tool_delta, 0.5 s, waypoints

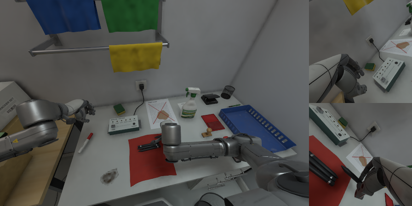R 79 595 358, 24 97 5, -21 0 98, 0, tips 18 40 123, 19 63 123, 7 48 70, -11 46 62. L -336 450 378, 2 98 17, -14 18 -97, 26, tips 15 -29 134, 25 -72 135, 7 -72 135, -11 -72 131. Base. Head -11 43. Camera 1412, 0 68 73, 100 0 0

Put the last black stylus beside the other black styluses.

R602498507500501499500t500505498i501495498m500500500r500500500 L500500500500500500501t500501500i500500500r500500500 B500500500
